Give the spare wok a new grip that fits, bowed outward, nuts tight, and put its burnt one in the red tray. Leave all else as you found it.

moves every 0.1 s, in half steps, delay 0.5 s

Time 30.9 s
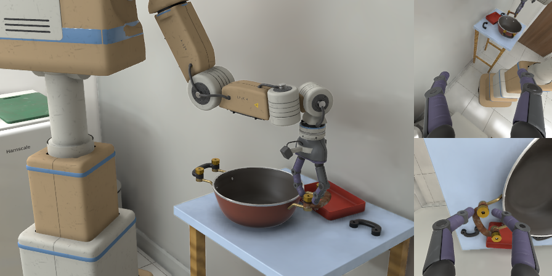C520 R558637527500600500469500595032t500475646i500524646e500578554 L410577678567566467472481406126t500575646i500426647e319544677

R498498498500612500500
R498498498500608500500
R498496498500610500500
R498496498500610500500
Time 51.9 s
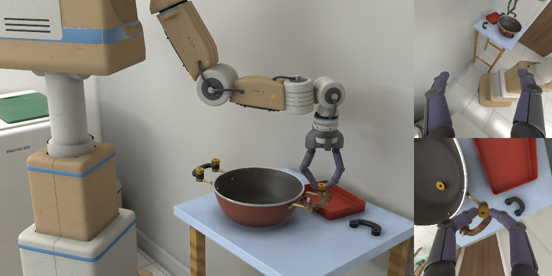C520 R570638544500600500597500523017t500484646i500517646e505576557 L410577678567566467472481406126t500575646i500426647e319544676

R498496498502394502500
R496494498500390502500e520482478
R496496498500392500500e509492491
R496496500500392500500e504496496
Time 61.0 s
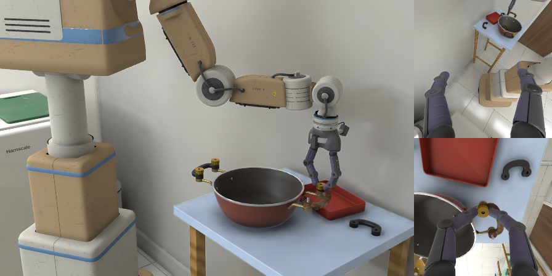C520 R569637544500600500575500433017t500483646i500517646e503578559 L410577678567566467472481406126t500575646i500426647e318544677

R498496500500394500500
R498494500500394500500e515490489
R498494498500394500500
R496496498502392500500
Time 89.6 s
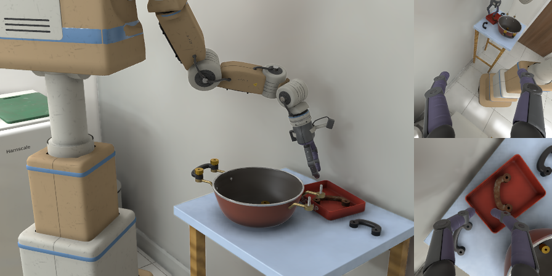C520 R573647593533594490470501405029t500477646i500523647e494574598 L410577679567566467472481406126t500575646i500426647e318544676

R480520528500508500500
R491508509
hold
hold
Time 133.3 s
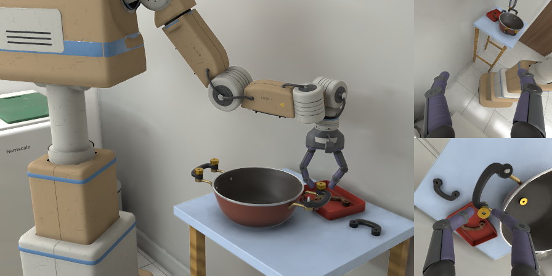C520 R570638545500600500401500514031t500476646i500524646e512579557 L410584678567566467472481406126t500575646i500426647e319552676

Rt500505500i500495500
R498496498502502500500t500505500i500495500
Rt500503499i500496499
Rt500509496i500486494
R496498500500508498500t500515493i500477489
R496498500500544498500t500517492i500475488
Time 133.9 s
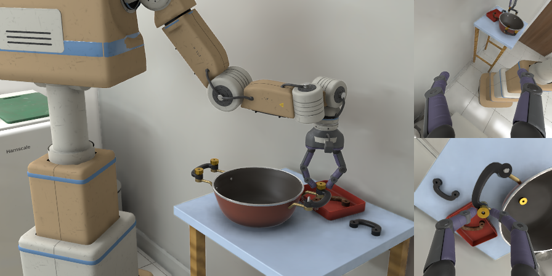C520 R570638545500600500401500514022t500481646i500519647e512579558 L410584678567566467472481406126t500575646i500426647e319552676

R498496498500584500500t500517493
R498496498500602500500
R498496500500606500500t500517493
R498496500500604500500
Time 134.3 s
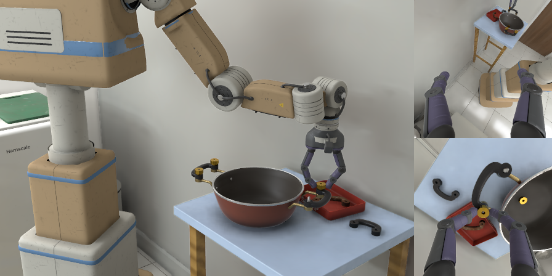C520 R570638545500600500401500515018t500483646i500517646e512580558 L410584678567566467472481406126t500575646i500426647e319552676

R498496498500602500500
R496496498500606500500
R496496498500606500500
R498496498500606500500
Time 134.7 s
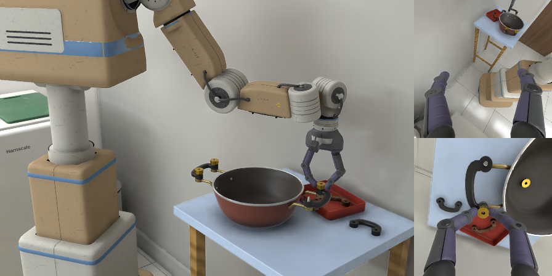C520 R570638545500600500428500569017t500483646i500517646e508582560 L410584678567566467472481406126t500575646i500426647e319552676

R498496498500602500500
R498496500500604500500
R498496500500604500500
R498496498500606500500
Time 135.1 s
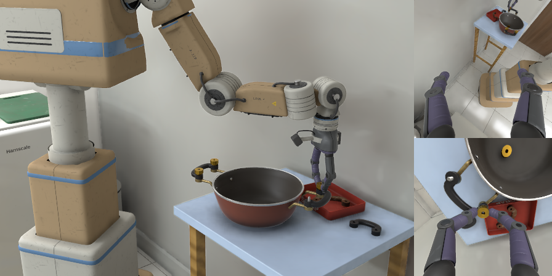C520 R570638545500600500498500600017t500483646i500517646e506584560 L410584678567566467472481406126t500575646i500426647e319552676

R498496498500604500500
R498496498500604500500
R498496498500604500500
R498496498500606500500
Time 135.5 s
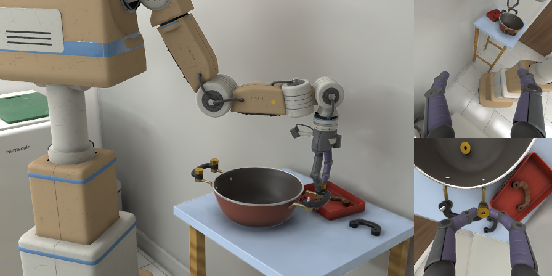C520 R570638545500600500569500573017t500483646i500517646e504585560 L410584678567566467472481406126t500575646i500426647e319552676

R498496498500604500500
R498496498500604500500
R498496498498604500500
R498496500498602500500
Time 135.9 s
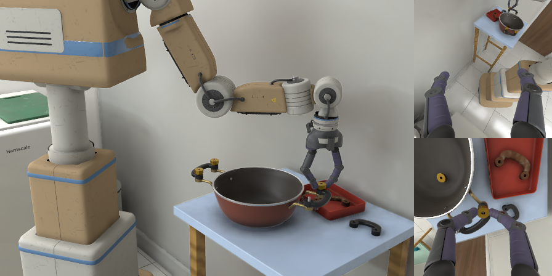C520 R570638545500600500599500514017t500483646i500517646e504585559 L410584678567566467472481406126t500575646i500426647e319552676

R498496500500604500500
R498496498500604500500
R496496498500604500500
R496496498500606500500
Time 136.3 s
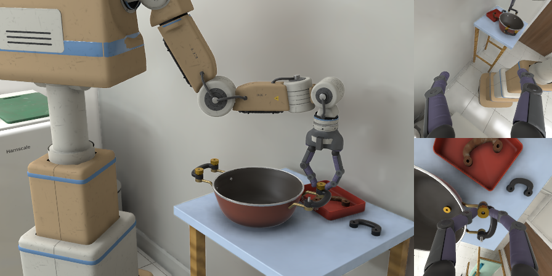C520 R570638545500600501579500439017t500483646i500517646e504584558 L410584678567566467472481406126t500575646i500426647e319552676

R498496500500604500500
R498496500500602500500
R498496500500604500500
R498496500500604500500e514490505
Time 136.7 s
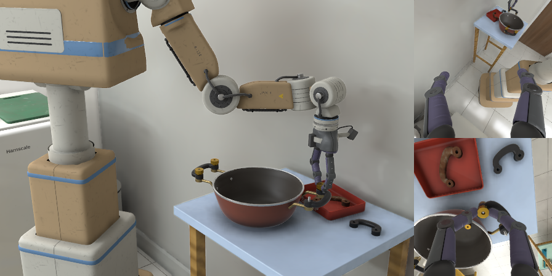C520 R570638545500600500504500400017t500483646i500517646e507582557 L410584678567566467472481406126t500575646i500426647e319552676

R498496498500602500500e504498502
R496496498500600500500e502500502
R496496498500590500500e502498502
R498498498500584500500e502498502
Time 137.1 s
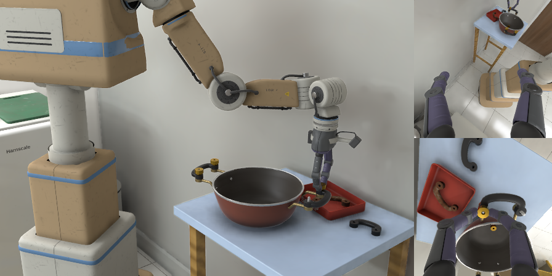C520 R570638545500600500432500427017t500483646i500517646e512580558 L410584678567566467472481406126t500575646i500426647e319552676

R498498498500578500500e502500502
R498496498500568500500
R498496498500562500500e502498502
R498496500500550500500
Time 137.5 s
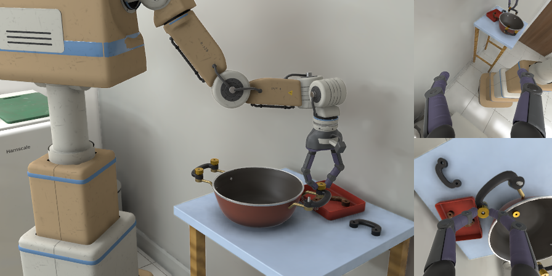C520 R570638545500600500400500492017t500483646i500517646e512579558 L410584678567566467472481406126t500575646i500426647e319552676

R496496500502540500500
R498496500502526500500
R498496500500512500500
hold
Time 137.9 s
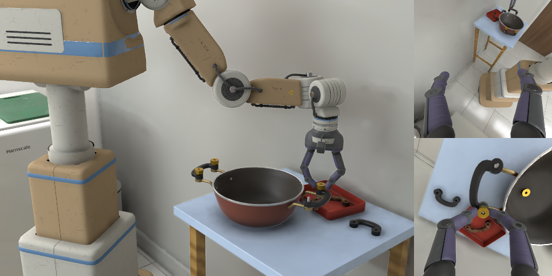C520 R570638545500600500411500546017t500483646i500517646e513579558 L410584678567566467472481406126t500575646i500426647e319552676

hold
hold
R498496498
R498496498500512500500
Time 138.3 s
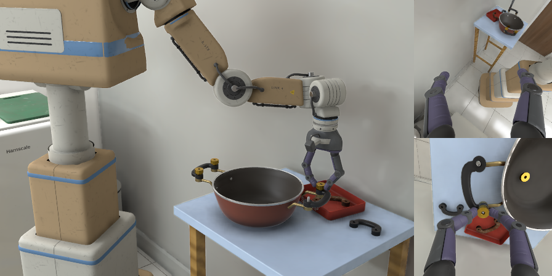C520 R570638545500600500425500566017t500483646i500517646e513578558 L410584678567566467472481406126t500575646i500426647e319552676

R498496498500530500500e502500502
R498496500500532500500
R496496498500518500500
Rt500512495i500485494
Rt500507497i500491497
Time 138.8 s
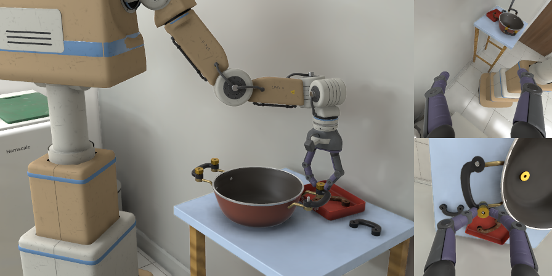C520 R570638545500600500426500567017t500483646i500517646e514578558 L410584678567566467472481406126t500575646i500426647e319552676

hold
hold
R498498500t500506498i500493498
Rt500502499i500497499
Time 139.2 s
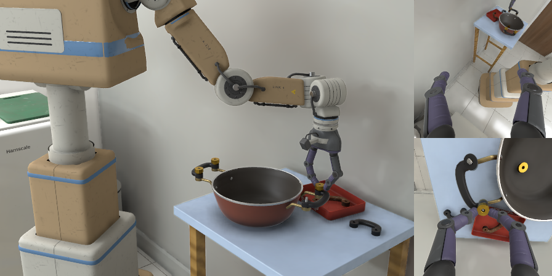C520 R570638545500600500438500579015t500484646i500516645e514578558 L410584678567566467472481406126t500575646i500426647e319552676

Rt500499500i500501500
R498496498t500497500i500503500
Rt500495500i500505500
Rt500491500i500509500
Rt500493500i500507500
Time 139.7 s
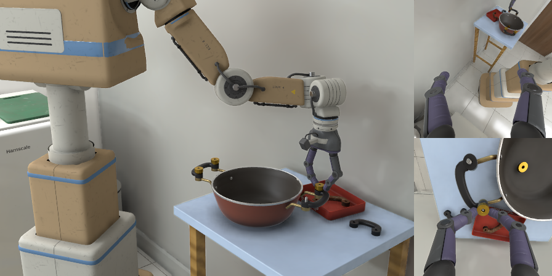C520 R570638545500600500438500579018t500482646i500517646e514578558 L410584678567566467472481406126t500575646i500426647e319552676

hold
hold
hold
hold
R498488498500492500500
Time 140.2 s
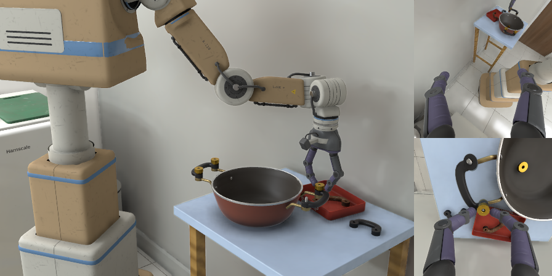C520 R570638545500600500438500579032t500475646i500524646e514578558 L410584678567566467472481406126t500575646i500426647e319552676

R498480498500484500500
R498472498500474500500
R496470498502462500500
R496480498502434500500
R498492500500408500500
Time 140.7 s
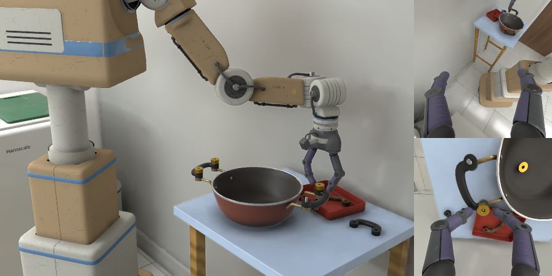C520 R570638545500600500438500578037t500473646i500526646e514578558 L410584678567566467472481406126t500575646i500426647e319552676

R498496500500396500500
R498496498502394500500
R496498498502392498500
R498496498500392498500
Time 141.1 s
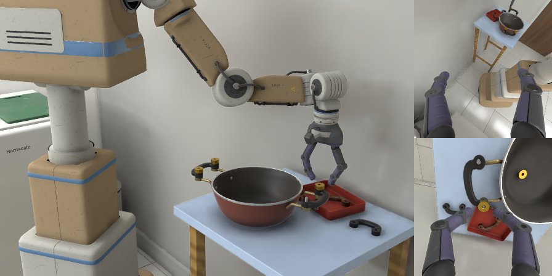C520 R570633545500600500420500561037t500473646i500526646e512578552 L410584678567566467472481406126t500575646i500426647e319552676

R498496498500396498500
R498496500500392500500
R498498500500394500500
R498498498500394498500
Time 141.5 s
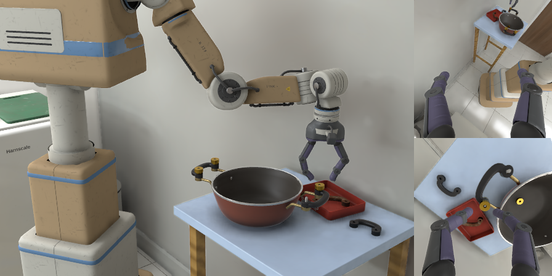C520 R570633545499600500401499487037t500473646i500526646e508581554 L410584679567566467472481406126t500575646i500426647e319552676

R498496498502392498500
R496496498500392500500
R498496498500392500500
R498498498500392500500
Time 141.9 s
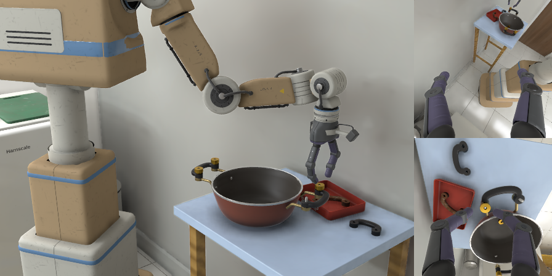C520 R570633545500600500440500420037t500473646i500526646e506583555 L410584678567566467472481406126t500575646i500426647e319552676

R498498498500392500500
R496498500502394500500
R498496498502394500500
R498496498500392500500
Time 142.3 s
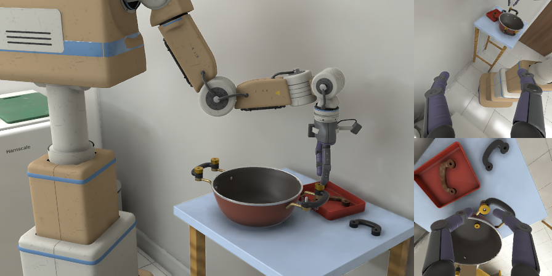C520 R570632545500600500516500401037t500473646i500526646e504584557 L410584678567566467472481406126t500575646i500426647e319552676

R498496498500392500500
R498496498500392500500
R498496498500392500500
R498498500500394500500e515492511
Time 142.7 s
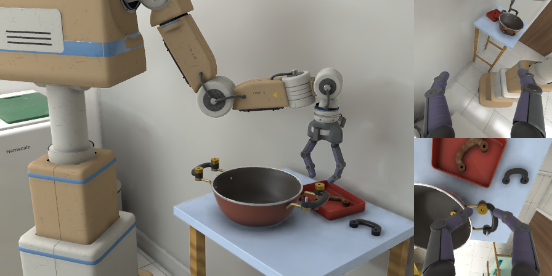C520 R570633545500600500582500443037t500473646i500526646e504584560 L410584678567566467472481406126t500575646i500426647e319552676

R498498500500392500500
R494496501502398500500
R474494502502430500500
R452492506500462500500
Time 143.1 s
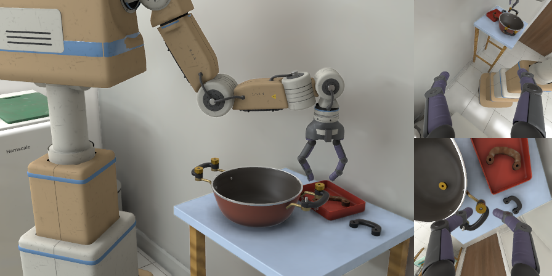C520 R570633545500600500598500520037t500473646i500526646e505584561 L410584678567566467472481406126t500575646i500426647e319552676

R429492510498472500500
R413494512500470500500
R411504512500468502500
R419516511500466502500
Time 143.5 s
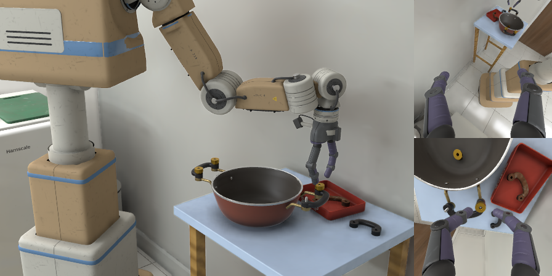C520 R569633545500600500563500578037t500473646i500526646e508583563 L410584678567566467472481406126t500575646i500426647e319552676

R433532510500466502500
R445548509500466502500
R460560503500468500500
R472568502500470500500
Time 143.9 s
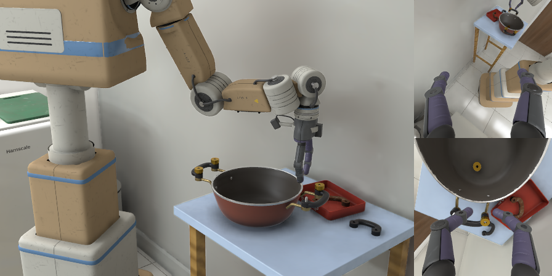C520 R554632548501600500537499593037t500473646i500526646e497587576 L410584679567566467472481406126t500575646i500426647e319552676

R480564502500476500500
R488548499500482500500
R494526499
hold
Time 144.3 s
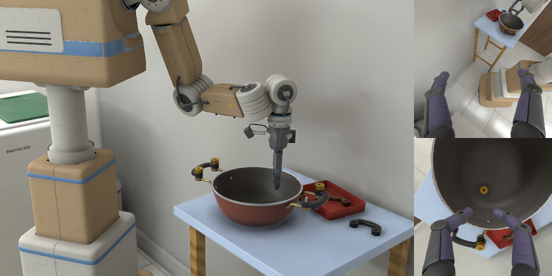C520 R540640550500600500512500599037t500473646i500526646e486590579 L410584679567566467472481406126t500575646i500426647e319552676

hold
hold
hold
hold
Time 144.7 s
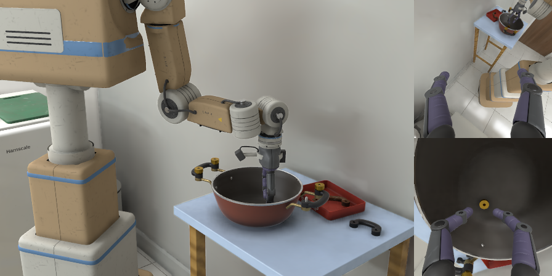C520 R537653551500600499495501600037t500473646i500526646e479593570 L409584678567566467472481406126t500575646i500426647e319552676

hold
R500510502
R500524504
R498530502502498500500
R498526500
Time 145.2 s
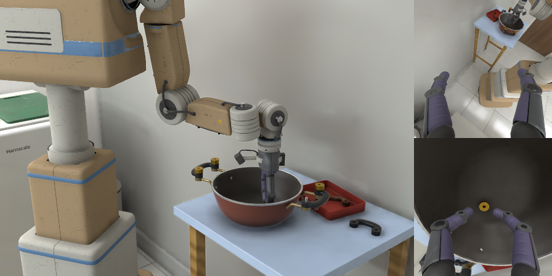C520 R537653551500600500495500600037t500473646i500526646e479593570 L410584679567566467472481406126t500575646i500426647e319552676

R500518498
R500510498
R500504498
R498500498
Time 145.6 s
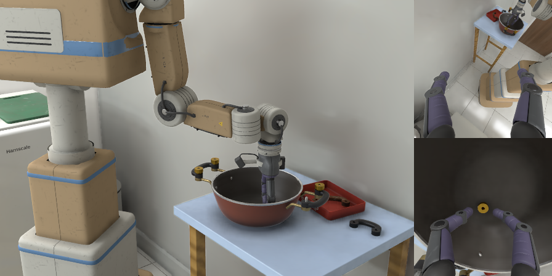C520 R537658551500600500495500600037t500473646i500526646e477593565 L410584679567566467472481406126t500575646i500426647e319552676

hold
hold
R500496498t500504500i500496500
hold
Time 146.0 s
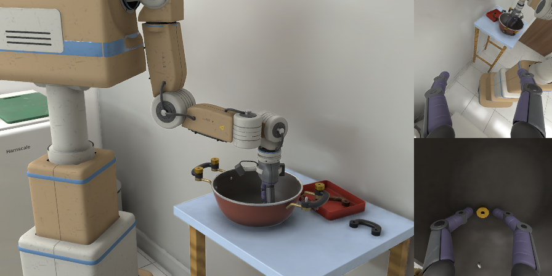C520 R537661551500600500495500600037t500473646i500526646e477593561 L410584679567566467472481406126t500575646i500426647e319552676

Rt500504500
Rt500504500i500496500
Rt500504500
Rt500504500i500496500
Rt500504500i500496500
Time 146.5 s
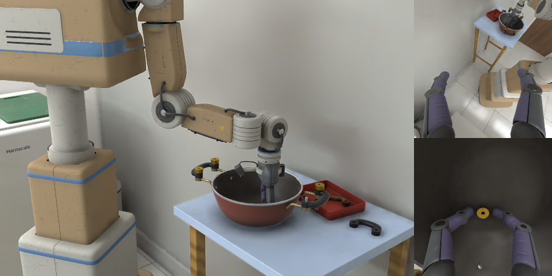C520 R537661551500600501495499600032t500476646i500524646e477593561 L410584679567566467472481406126t500575646i500426647e320552676

R500494500t500504500
R500472500t500501500i500499500
R502448498498494498500t500506498i500490497
R504434496498482500500t500512495i500481492
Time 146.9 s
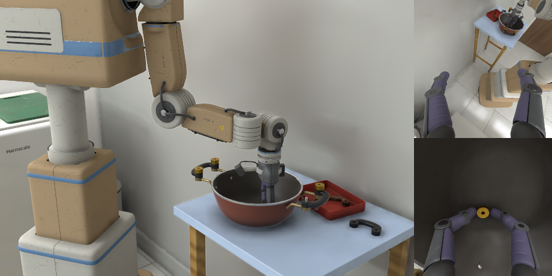C520 R537661551500600501495499600022t500481646i500520646e477593561 L410584679567566467472481406126t500575646i500426647e319552676

R503428492500470500500t500516493i500475489
R507426489500466502500t500516493i500477490
R509428485498464502500t500517493i500476490e544482546
R514436481498462502500e534486521
R520446476500464500500e526494496
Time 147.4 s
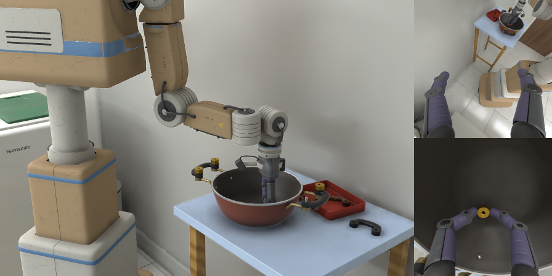C520 R538654551501600500491500600019t500482646i500518646e481592572 L410584678567566467472481406126t500575646i500426647e320552676

R527458470500464500500e516500471
R535468461500464500500e512504449
R542478454500464500500e523500442
R546486450498464500500
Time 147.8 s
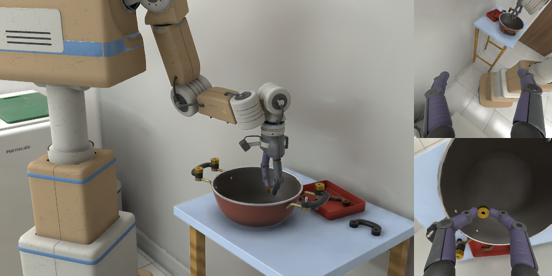C520 R539639549501600500467500594017t500483645i500517646e490589582 L410584679567566467472481406126t500575646i500426647e319552676

R548490450498466500500
R546490452500468498500
R535492463500474498500
R522494474500482498500
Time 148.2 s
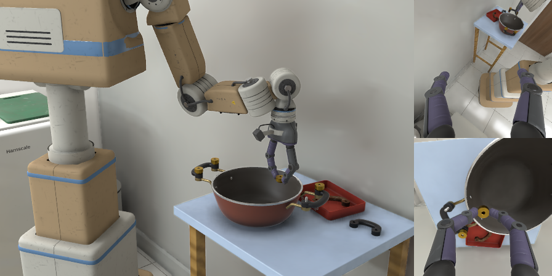C520 R546631542500600501443499582017t500484645i500517646e495589573 L409584678567566467472481406126t500575646i500426647e319552676

R509494485
hold
R498496498
hold
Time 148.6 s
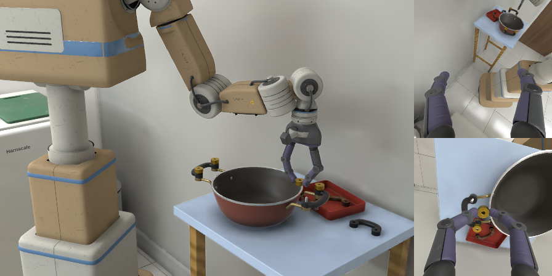C520 R556630532500600500424500565017t500484645i500517646e504585563 L410584678567566467472481406126t500575646i500426647e319552676

hold
hold
hold
R493508493
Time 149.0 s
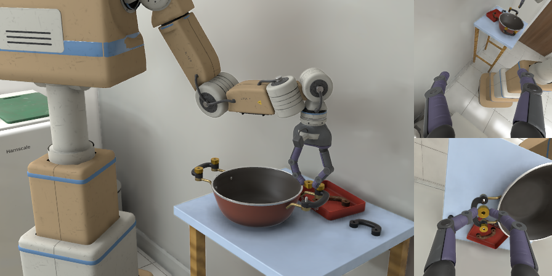C520 R559629529500600500421500561017t500484645i500517646e505584561 L410584678567566467472481406126t500575646i500426647e319552676

R489518487
R489520489
R494514495
R498508498
R498504500
R498504500
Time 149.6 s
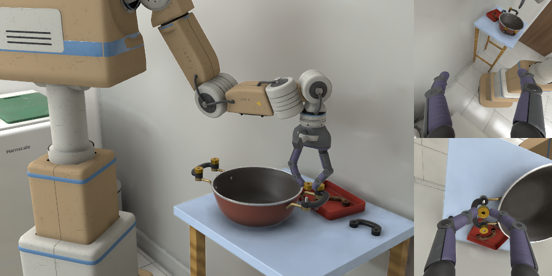C520 R558632528500600500421500561017t500484645i500517646e504585560 L410584678567566467472481406126t500575646i500426647e319552676

R498504498500498500500
R498502498
R498500498
hold
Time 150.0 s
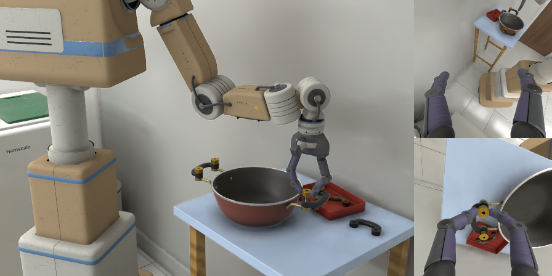C520 R557634527500600500421500561017t500484645i500517646e503585559 L410584678567566467472481406126t500575646i500426647e319552676

R498498500
hold
hold
R498502498
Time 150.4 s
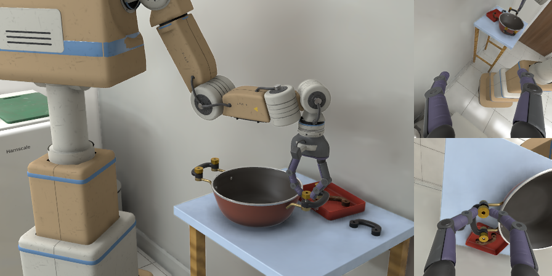C520 R557636527500600500420500560017t500484645i500517646e502585558 L410584678567566467472481406126t500575646i500426647e319552676

R498506498
R496504498
R496500498500508500500
R498500498500546500500
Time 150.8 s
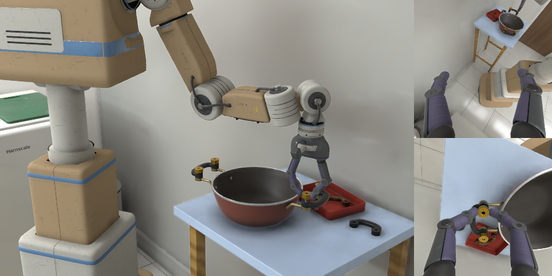C520 R558636528500600500420500560017t500484645i500517646e502585558 L410584678567566467472481406126t500575646i500426647e319552676

R498500498500586500500
R496498498500602500500
R496498498500608500500
R498500498500610500500
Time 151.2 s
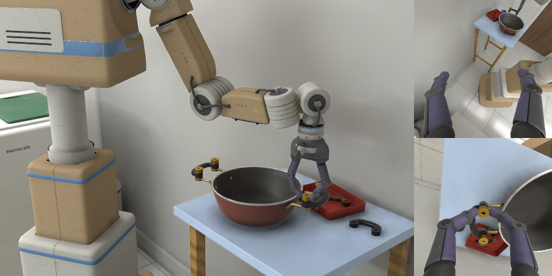C520 R557637528500600500422500562017t500484645i500517646e501586558 L410584678567566467472481406126t500575646i500426647e319552676

R498500500500608498500
R498498500500608498500
R498498500500608500500
R498500500500608502500
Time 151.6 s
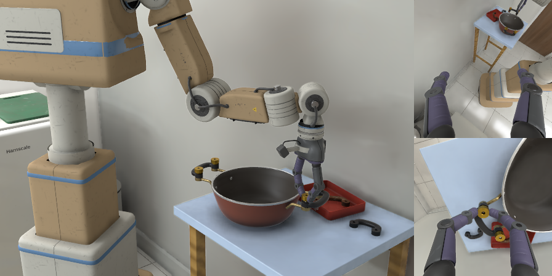C520 R557637527500600500481500598017t500484645i500517646e499587557 L410584678567566467472481406126t500575646i500426647e319552676

R498500500500610500500
R498498500500608500500
R498498500500608500500
R500500500500608500500
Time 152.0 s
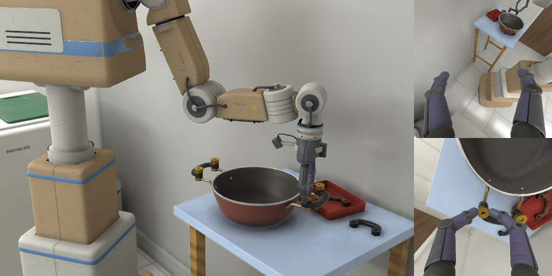C520 R557637528500600500558500582017t500484645i500517646e496587556 L410584678567566467472481406126t500575646i500426647e319552676

R500500500500608500500
R498498498500608500500
R500500498500606500500
R500500498500608500500
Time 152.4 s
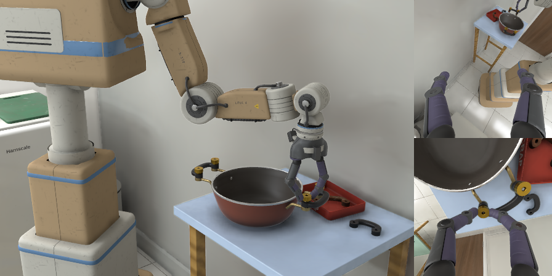C520 R557637528500600500599500515017t500484645i500517646e496587554 L410584678567566467472481406126t500575646i500426647e320552676

R500498498500610500500
R500500498500608500500
R500500498500610500500
R498498498500606500500
